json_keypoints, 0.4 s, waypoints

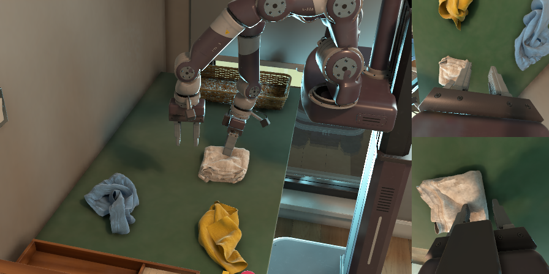R 365 57 810, 22 18 -96, 13 -98 -15, 53. L 442 292 971, 0 0 -100, 99 17 0, 40. Base. Camera 117 1473 1744, 19 -83 -53, -97 -24 2
{"right": {"points": [338.0, 35.5, 924.6, 359.7, 92.8, 815.1, 369.4, 21.3, 804.0]}, "left": {"points": [441.7, 292.0, 1090.5, 471.1, 296.8, 970.5, 412.2, 286.6, 970.6]}, "base": [0.0, 0.0, 0.000]}

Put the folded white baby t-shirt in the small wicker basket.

{"right": {"points": [338.2, 36.1, 919.4, 359.9, 93.3, 810.0, 369.5, 21.8, 798.8]}, "left": {"points": [441.8, 291.9, 1090.6, 471.1, 296.7, 970.5, 412.2, 286.5, 970.6]}, "base": [0.1, 0.0, 0.000]}
